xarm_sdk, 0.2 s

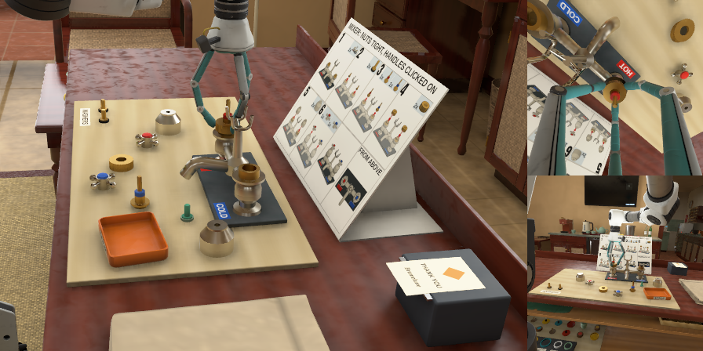R 662 -199 106, 0 0 -100, -16 99 0, 40, tips 0 -27 199, 22 13 199, -23 13 199. Base. Camera 298 -1375 626, 31 83 -45, 94 -33 6
arm.set_servo_cartesian([662.2, -198.9, 105.6, -179.9, 0.1, -171.0])
arm.set_gripper_position(195)
arm.move_thumb(0.0, -27.3, 198.9)
arm.move_index(22.1, 13.0, 198.8)
arm.move_middle(-22.8, 13.2, 199.2)
base.move(0.0, 0.0, 0.0)

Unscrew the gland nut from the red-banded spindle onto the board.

arm.set_servo_cartesian([662.7, -199.0, 105.7, -180.0, 0.1, -138.5])
arm.set_gripper_position(122)
arm.move_thumb(0.0, -14.1, 195.8)
arm.move_index(5.8, 3.3, 193.4)
arm.move_middle(-5.5, 2.9, 193.6)
base.move(-0.2, 0.0, 0.0)
